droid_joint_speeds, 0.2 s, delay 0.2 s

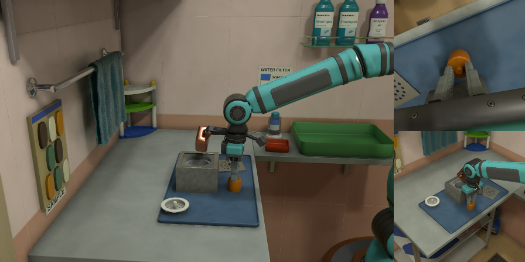R joints -1 -2 115 0 67 8, 614 11 56, 0 0 -100, 13 99 0, 21. Camera 642 1144 607, 8 -94 -33, -100 -8 0

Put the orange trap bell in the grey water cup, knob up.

[0.00, -0.01, -0.05, 0.00, 0.07, 0.00, 1.00]
